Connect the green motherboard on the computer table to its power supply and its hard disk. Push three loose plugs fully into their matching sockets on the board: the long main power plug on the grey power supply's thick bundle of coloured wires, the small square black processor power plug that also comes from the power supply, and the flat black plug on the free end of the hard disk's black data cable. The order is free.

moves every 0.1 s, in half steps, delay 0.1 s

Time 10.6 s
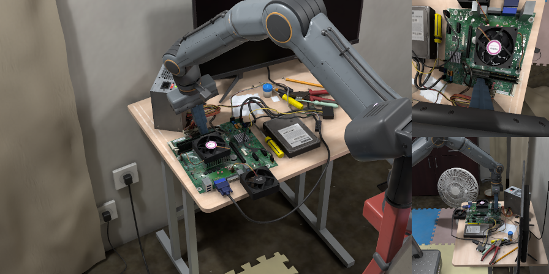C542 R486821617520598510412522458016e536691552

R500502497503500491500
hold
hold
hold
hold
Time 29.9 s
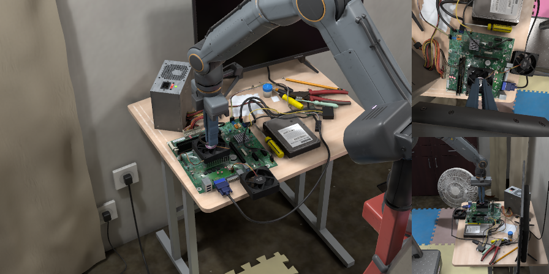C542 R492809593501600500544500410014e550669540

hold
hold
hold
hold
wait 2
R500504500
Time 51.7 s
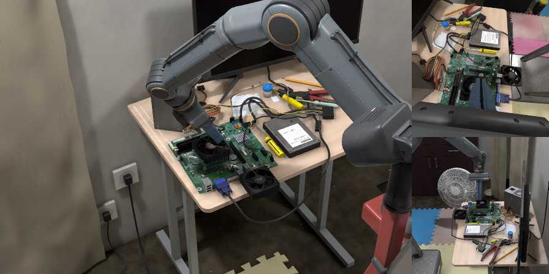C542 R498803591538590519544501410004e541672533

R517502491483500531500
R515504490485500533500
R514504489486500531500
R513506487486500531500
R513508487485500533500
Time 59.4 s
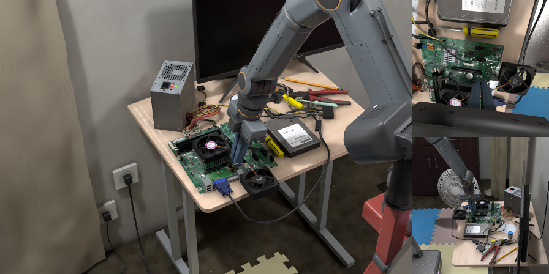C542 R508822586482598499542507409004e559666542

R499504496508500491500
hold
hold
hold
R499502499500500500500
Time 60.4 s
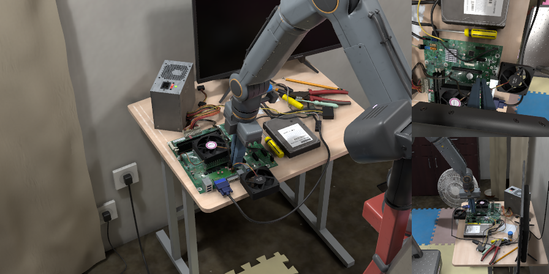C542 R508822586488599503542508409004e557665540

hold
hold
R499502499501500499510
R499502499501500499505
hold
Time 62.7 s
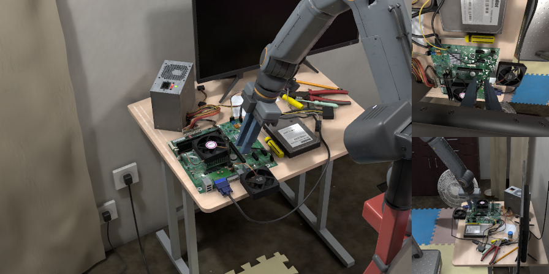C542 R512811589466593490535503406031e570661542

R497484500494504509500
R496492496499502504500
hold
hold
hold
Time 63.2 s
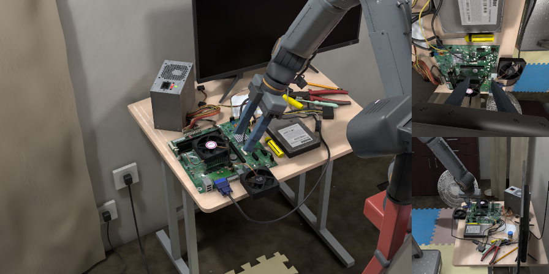C542 R513807590458590487531500405061e573659541

hold
hold
hold
hold
hold
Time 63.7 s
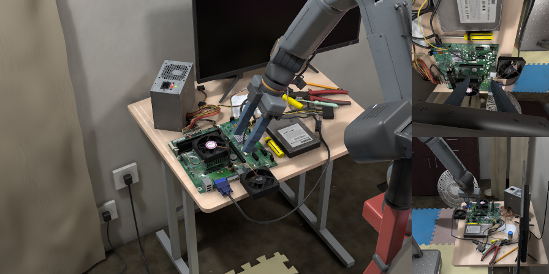C542 R512806589458590487531501405061e574660542

hold
R501502501
R500502500
hold
hold
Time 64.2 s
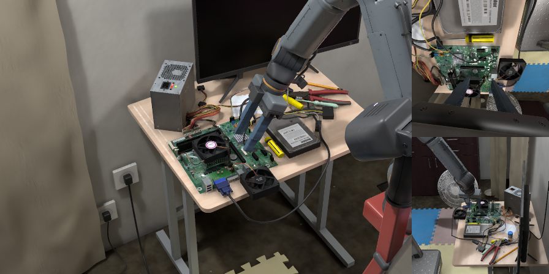C542 R513807591458590487531500405061e574660543

R494498497500506500500
R493496501500512500500
R487492507501520499500
R483488514500530497500
R482486519499534499500
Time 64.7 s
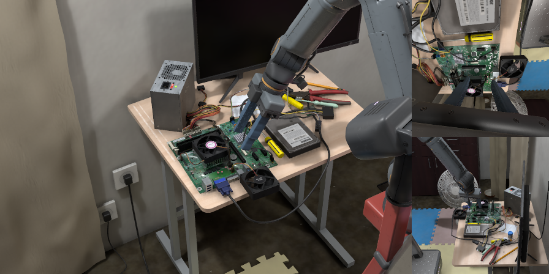C542 R511806592457590491522500402061e574659541

R479484521500536500500
R479486521500536500500
R482488521500536500500
R479488521500536500500
R478488520500536500500
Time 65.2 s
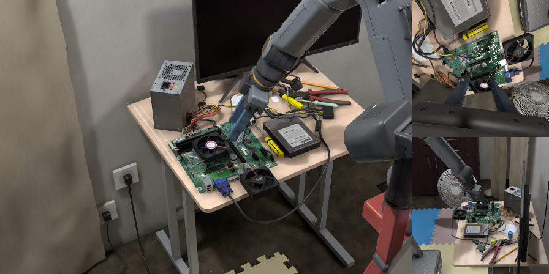C542 R505801598458590506484500401061e573657536

R475492520501536501500
R472496517501536501500
R470502516501536501500
R469504517503536500500
R470506516503534500500
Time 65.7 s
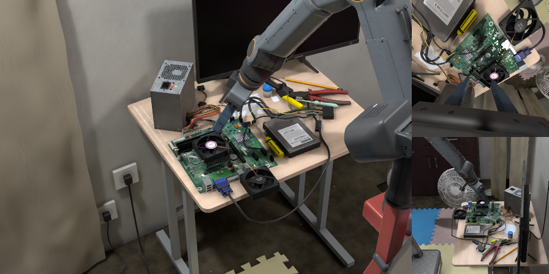C542 R498799604462590521451500413061e568658533

R472506514503532503500
R475506511503530503500
R477506511501528501500
R476506513501526501500
R476508513501526501500
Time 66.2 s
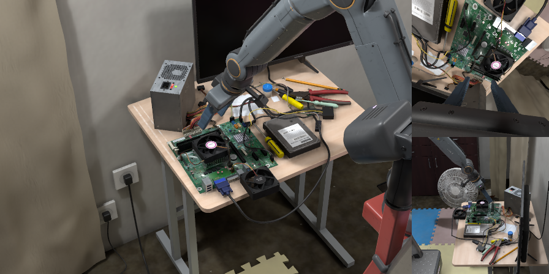C542 R490800608468589533429501430061e561660534

R476508513501528501500
R475508514503528503500
R475514514503528503500
R475518517503526503500
R476528519501518501500
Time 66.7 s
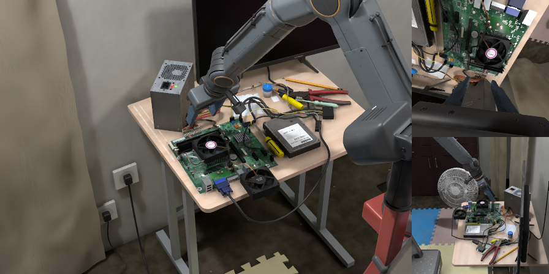C542 R483803612476588541414500450061e553665536

R483534520501512501500
R486540520
R489540517
R493534513
R497520506
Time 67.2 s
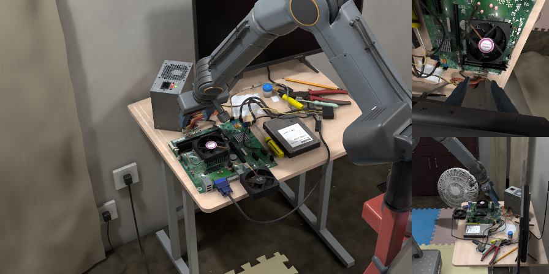C542 R479811618479588543410500456061e547672541

R499508501
hold
hold
R500504494
R499508496
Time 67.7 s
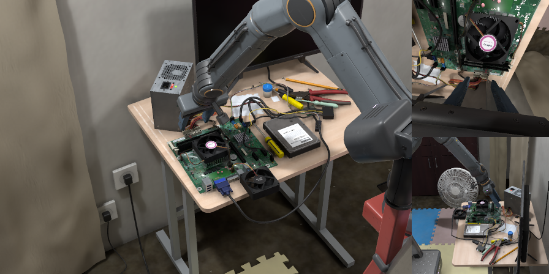C542 R479814619479588543410500456061e546673542

R497512500503502500500
R494520506
R493528507503500500500
R493528510
R496526510501500501500
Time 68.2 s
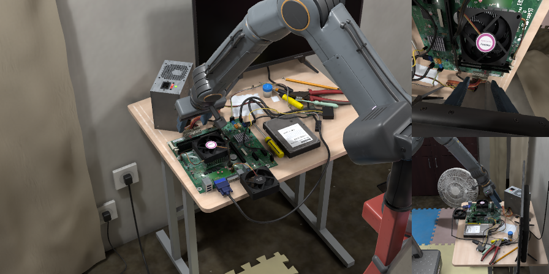C542 R477817620479587545410501457061e544676544

R496522510
R497518506
R497512503
R499508499
R499504496
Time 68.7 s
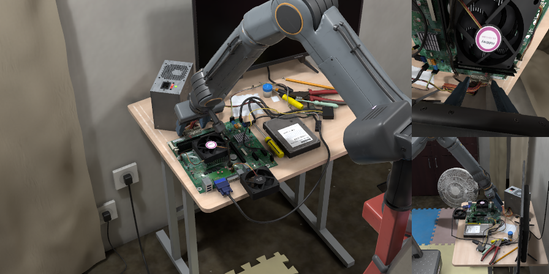C542 R476822623479587545410500457061e541680546

hold
hold
hold
hold
hold
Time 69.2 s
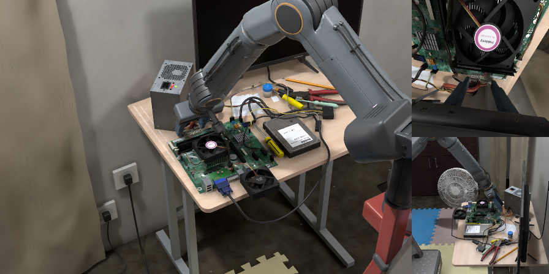C542 R476822623479587545410500457061e541680546

R503506497
R503506494
hold
hold
R501502496500500500460
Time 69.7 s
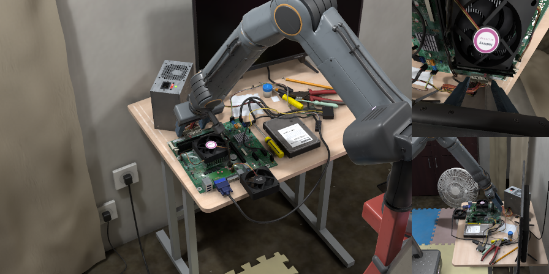C542 R476823623479587545410500457061e541681546

R501502496500500500460
R500502497501500499460
R499502496501500499460
R499502496501500501490
R499502496501500501490
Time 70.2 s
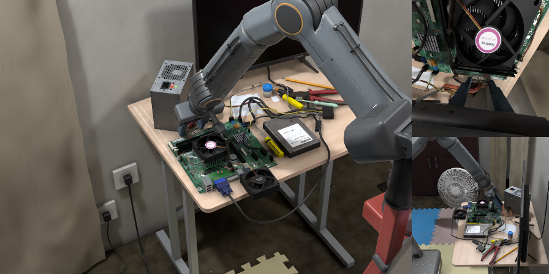C542 R476823623479587545410500457051e541680546

R499502496500500500490
hold
R501502496
hold
hold
R501498496
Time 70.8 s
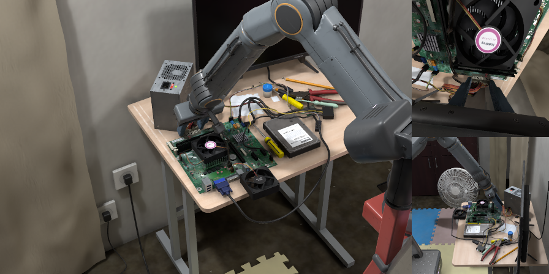C542 R476823623479587545410500457051e541680546

R501494496
R503486494
R501480493
R504478490501500501500
R506480486
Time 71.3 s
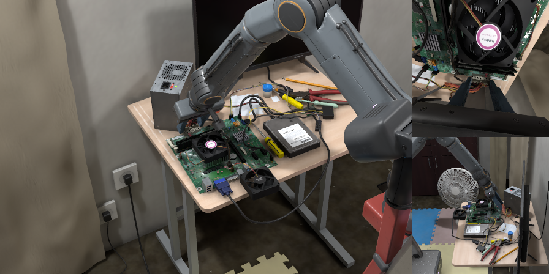C542 R476819622478586545410500457051e543678544

R510488482
R513496479
R511502480
R507502487
R506502491501502499500
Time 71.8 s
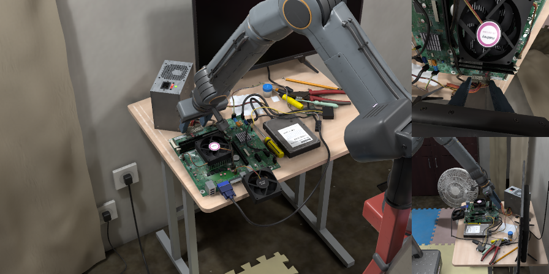C542 R478817619478586545410500456051e544675542

hold
R503500494
hold
hold
R501502496
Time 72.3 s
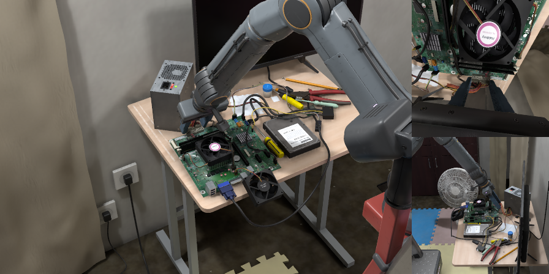C542 R478817619478586545410500457051e544675542

R500504500
R497504506
R494506509
R496510510
R496512510
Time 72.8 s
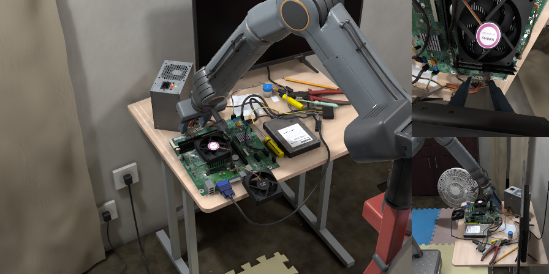C542 R477819621478586545410500457051e543677544

R497512506
R499514504
R500514500
R501510499
R500506497
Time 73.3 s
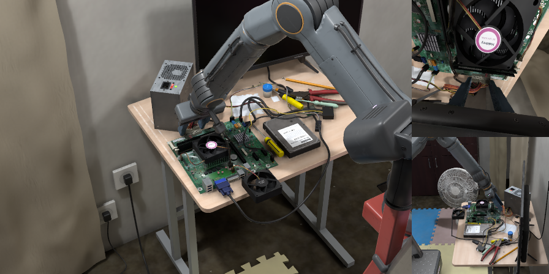C542 R477822623479586546410500457051e541680546

hold
R501504496
hold
hold
R501500496
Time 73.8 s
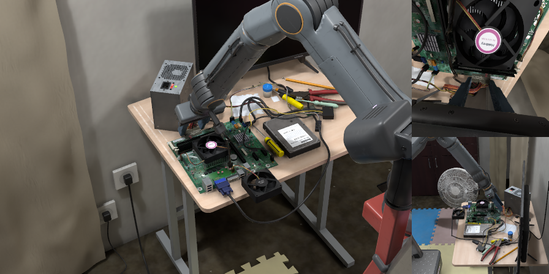C542 R477822623478586546410500457051e541680546

hold
hold
hold
hold
hold
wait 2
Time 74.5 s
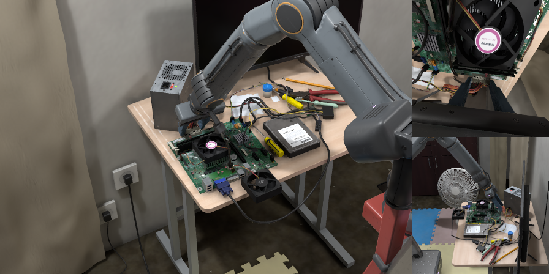C542 R477822623478586546410500457051e541680546

R501504496500500500510
R501504496500500500508
hold
hold
hold
hold
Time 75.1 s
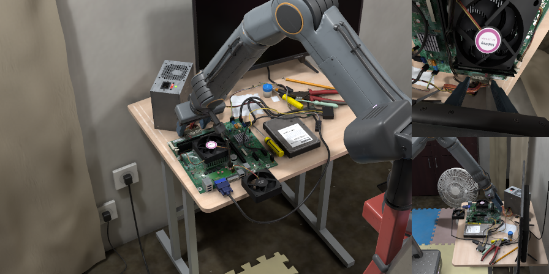C542 R477822623478586546410500457061e541680546

hold
hold
R500506500
R501506501
R503506503
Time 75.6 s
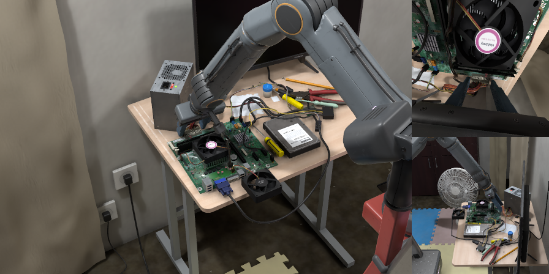C542 R476823623478586546410500457059e541681546

R501504504
R501504501
hold
hold
hold
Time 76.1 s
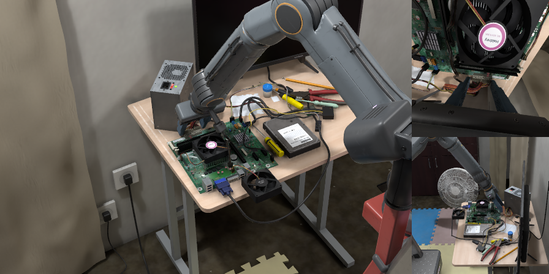C542 R477823624478586545410500457059e541681547

hold
hold
hold
R500502497
hold
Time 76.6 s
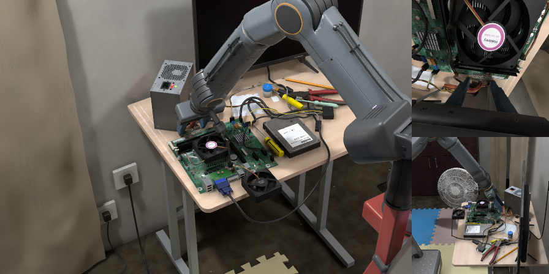C542 R477823624479586546410500457059e541681547

hold
hold
R501504496501500501460
R501504496501500501460
R501504496500500500460
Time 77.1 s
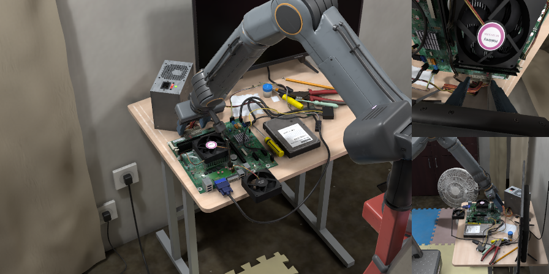C542 R477823624478586546410500457059e541681547

hold
R500502497501500499460
R500502497501500499490
R501502496500500500490
R501504496500500500490
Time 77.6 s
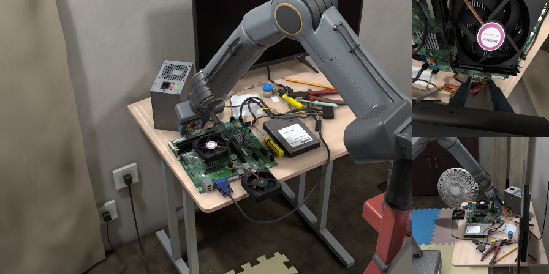C542 R476823624479586546410500457050e541681547

hold
hold
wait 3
R501498496
R501494496
R500486494
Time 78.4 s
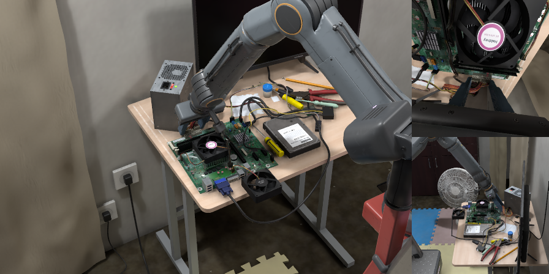C542 R477823624479586546410500457050e541681547

R501482493
R503480489
R504486484
R506494480
R507502476
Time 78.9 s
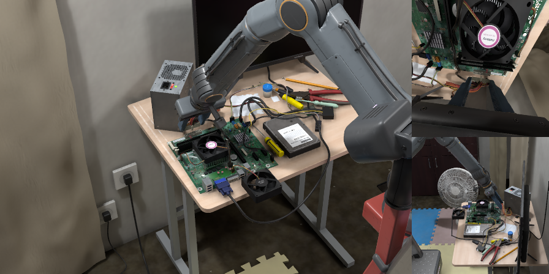C542 R477818622478586546410500457050e543677544

R507504482
R503504489
hold
hold
hold
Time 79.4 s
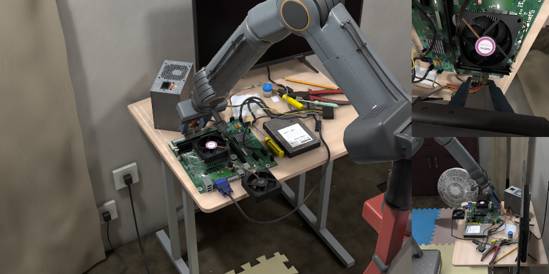C542 R478818619478586546410500457050e544676543

R501502499501498499500
R501504499
R501506499500498500500
R501506499
R501510496
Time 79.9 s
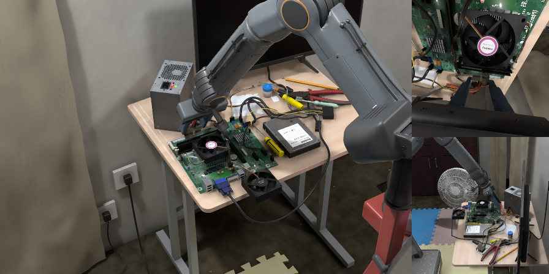C542 R478818620478587545410500456050e544676543

R501514496
R501516496
R500516497
R500518497
R501524496
